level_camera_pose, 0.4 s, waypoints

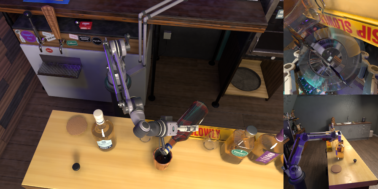R 194 827 434, 80 51 31, -60 66 45, 75. Camera 928, 0 81 59, 100 -1 0
R549707359580551531440566545075

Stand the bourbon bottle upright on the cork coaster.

R548705359579554529439566543066
